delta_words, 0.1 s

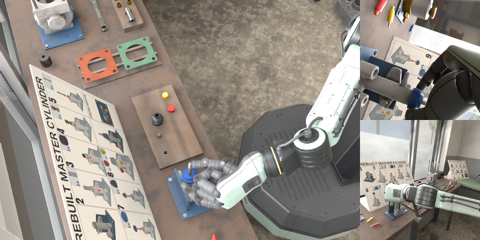R 23 858 335, -83 38 41, -45 0 -90, 21, tips 20 28 149, 21 82 149, 8 54 76, -13 52 67. Camera 985, 0 87 49, 100 1 0

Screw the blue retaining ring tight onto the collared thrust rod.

R right 0 tipaway 0 open 7t500496500i499507501m500499507r500498506
